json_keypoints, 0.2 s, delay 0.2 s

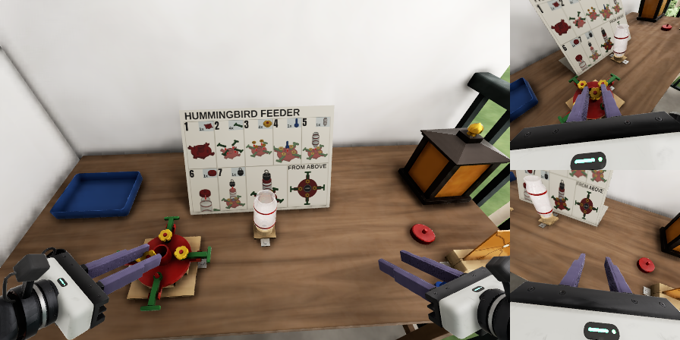R 352 -324 850, 74 21 -64, 27 -96 0, 48. L 390 200 874, 64 -52 -57, -63 -78 0, 29. Base. Head -4 44. Camera 152 -6 1339, 72 -5 -70, -7 -100 0
{"right": {"points": [263.6, -348.9, 927.4, 343.0, -291.5, 850.2, 361.3, -357.1, 850.2]}, "left": {"points": [313.2, 262.6, 942.2, 375.0, 181.5, 874.4, 405.4, 219.4, 874.2]}, "base": [0.0, 0.0, 0.000], "head": [-0.070, 0.768]}

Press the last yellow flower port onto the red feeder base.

{"right": {"points": [229.2, -408.2, 924.5, 317.9, -364.2, 848.2, 325.0, -434.1, 848.4]}, "left": {"points": [297.6, 259.8, 919.5, 360.9, 181.2, 851.7, 385.9, 211.1, 851.6]}, "head": [-0.068, 0.768]}
